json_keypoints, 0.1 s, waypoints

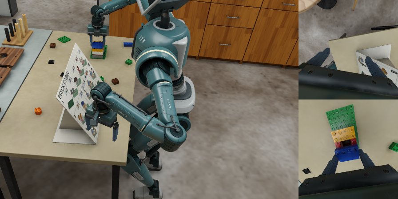R 388 -343 850, 1 0 -100, -100 -5 -1, 63. L 248 419 899, -1 0 -100, 92 -40 -1, 110. Base. Camera 117 1258 1802, -4 -76 -64, -99 -3 10
{"right": {"points": [387.6, -343.1, 970.5, 429.6, -341.1, 850.8, 347.2, -345.2, 850.2]}, "left": {"points": [249.1, 418.9, 1018.8, 308.0, 393.3, 898.4, 188.8, 445.1, 899.2]}, "base": [0.0, 0.0, 0.000]}

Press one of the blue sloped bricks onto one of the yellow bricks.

{"right": {"points": [388.0, -343.1, 955.1, 424.9, -341.2, 835.3, 352.3, -344.9, 835.0]}, "left": {"points": [250.0, 418.3, 1018.4, 308.7, 392.8, 897.8, 189.5, 444.7, 898.9]}, "base": [-0.1, 0.1, 0.000]}
